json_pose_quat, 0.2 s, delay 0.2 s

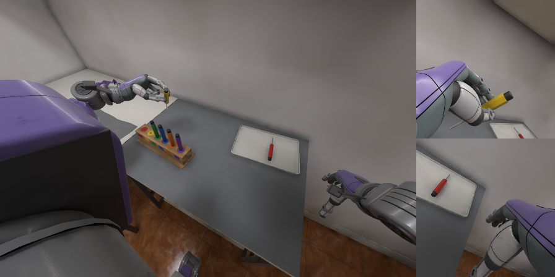R 457 -158 915, 0 0 -100, 100 0 0, 96, tips 15 -12 123, 21 106 124, 4 106 125, -13 107 122. L 416 415 1064, 36 -85 -39, -91 -23 -34, 12, tips 15 -32 125, 24 -59 126, 6 -60 125, -10 -43 56. Base. Head 34 49. Camera 144 44 1328, 54 37 -75, 57 -82 0
{"right": {"position": [0.457, -0.158, 0.915], "rotation": [0.000, -0.707, -0.707, 0.000], "gripper": 0.096, "thumb": [0.015, -0.012, 0.123], "index": [0.021, 0.106, 0.124], "middle": [0.004, 0.106, 0.125], "ring": [-0.013, 0.107, 0.122]}, "left": {"position": [0.416, 0.415, 1.064], "rotation": [0.213, 0.598, -0.583, 0.507], "gripper": 0.012, "thumb": [0.015, -0.032, 0.125], "index": [0.024, -0.059, 0.126], "middle": [0.006, -0.060, 0.125], "ring": [-0.010, -0.043, 0.056]}, "base": [0.000, 0.000, 0.000], "head": [0.601, 0.850]}

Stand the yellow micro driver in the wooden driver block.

{"left": {"position": [0.390, 0.457, 1.066], "rotation": [0.241, 0.630, -0.462, 0.576], "gripper": 0.000, "thumb": [0.017, -0.050, 0.119], "index": [0.022, -0.050, 0.122], "middle": [0.005, -0.053, 0.122]}, "head": [0.599, 0.850]}
